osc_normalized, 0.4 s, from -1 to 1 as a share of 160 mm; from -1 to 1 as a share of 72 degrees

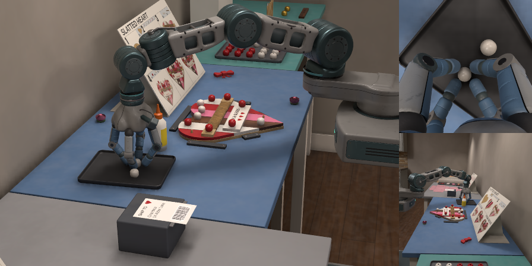R 659 300 24, 0 0 -100, 99 11 0, 27, tips 0 -24 157, 22 0 157, 0 22 157, -23 0 157. Base. Camera 83 1707 783, 25 -88 -41, -96 -27 -1

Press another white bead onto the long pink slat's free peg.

[0.000, 0.000, 0.000, 0.000, 0.000, 0.000, 0.75, 0.000, 0.017, 0.002, -0.012, 0.000, 0.003, 0.000, -0.027, 0.002, 0.016, 0.000, 0.003, 0.000, 0.000, 0.000]
